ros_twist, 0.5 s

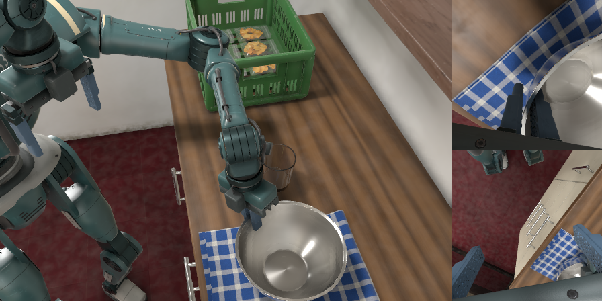R 284 47 1251, 0 0 -100, 0 100 0, 110. L 542 205 978, 19 -3 -98, 97 -16 20, 10. Camera 748 -182 1701, -38 54 -75, 83 56 -1

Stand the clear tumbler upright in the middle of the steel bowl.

right_twist: {linear: {x: 0.000, y: 0.000, z: 0.000}, angular: {x: 0.00, y: 0.00, z: 0.00}}
right_gripper: {position: 0.110}
left_twist: {linear: {x: 0.000, y: 0.000, z: 0.006}, angular: {x: 0.00, y: 0.01, z: 0.00}}
left_gripper: {position: 0.045}
